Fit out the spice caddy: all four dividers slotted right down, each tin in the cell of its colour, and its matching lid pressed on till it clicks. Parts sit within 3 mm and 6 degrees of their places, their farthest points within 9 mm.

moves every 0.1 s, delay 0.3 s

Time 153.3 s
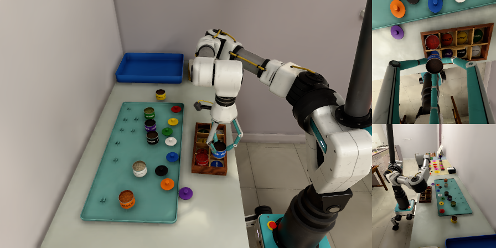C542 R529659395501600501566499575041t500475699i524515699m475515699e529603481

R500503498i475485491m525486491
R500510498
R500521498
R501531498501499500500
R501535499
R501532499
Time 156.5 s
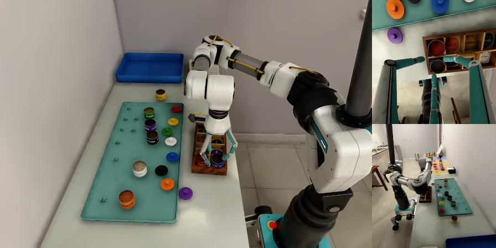C542 R523669392501600501566498575058t500465699i531518699m469518699e527608479

R437499468499500502500e480498466
R437499468
R437499468
R437499468
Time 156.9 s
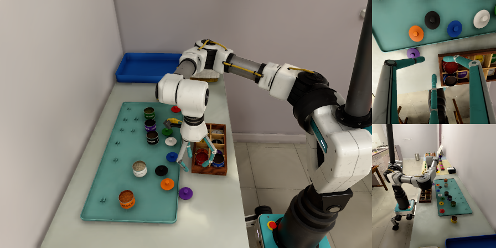C542 R504668382502600502566497575058t500465699i531518699m469518699e519608468

R437499467
R437499467
R438499468499500502500
R439500469
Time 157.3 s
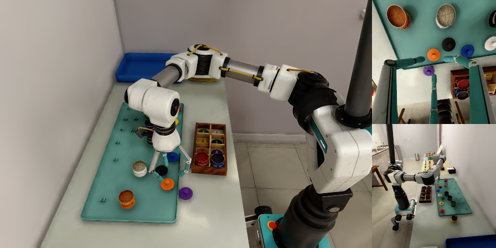C542 R483668372502600501566498575058t500465699i531518699m469518699e513607456

R442502470
R452506475
R464510481
R479509489
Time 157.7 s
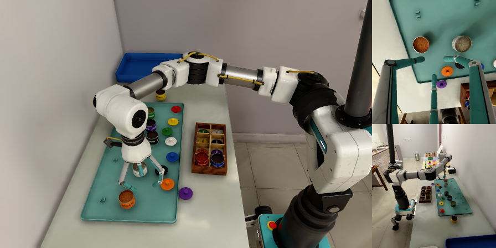C542 R463668362501600500566499575058t500465699i531518699m469518699e508606440

R490507495
hold
hold
R501500499
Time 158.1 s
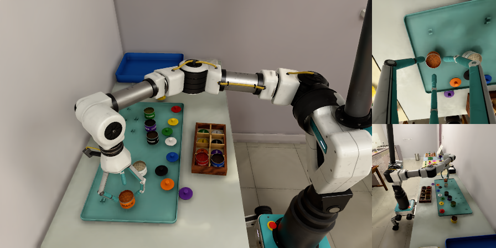C542 R452671356501600500566499575058t500465699i531518699m469518699e506607427

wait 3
R502502499t500498500i501501500m499500500
R502506499
R502510499
R502513499
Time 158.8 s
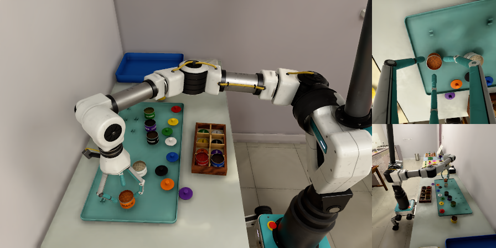C542 R451672356500600500566500575058t500465699i531518699m469518699e506608426

R502512499t500500501
R502510499
hold
hold
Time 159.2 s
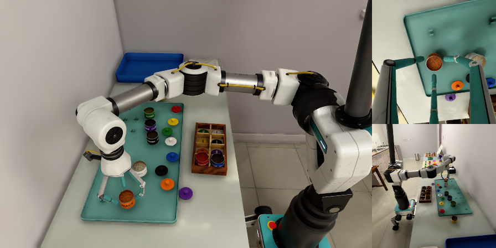C542 R451675356500600500566500575060t500463699i532519699m469518699e506609427

hold
hold
Rt500503500i498498501m502499501
Rt500505500i496497501m504498501
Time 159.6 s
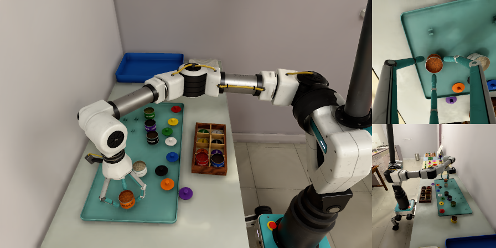C542 R452677356500600500566500575060t500463700i532519699m468518699e505611427

Rt500505500i496497500m504498500
Rt500506500i495497500m505497500
Rt500506500i495497500m505497500
Rt500506500i495497500
Rt500502499i498499499m501499499
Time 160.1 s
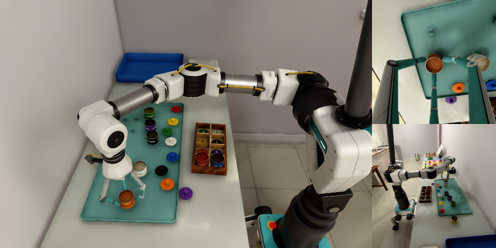C542 R452677355500600500566500575051t500468700i528516700m472516700e505611427

Rt500508498i489494497m511494497
Rt500515495i480488493m520488493
Rt500520494i474485491m526485491
R501498499
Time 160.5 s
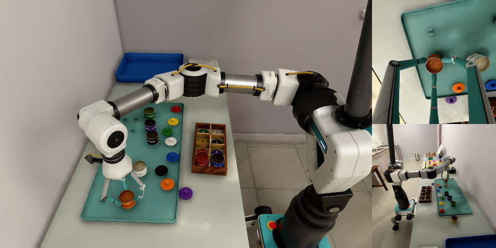C542 R452677355500600500566500575046t500472700i526515700m474515700e505611427

R501493500
R502485500
R506471503i475484491m526485491
R511458507
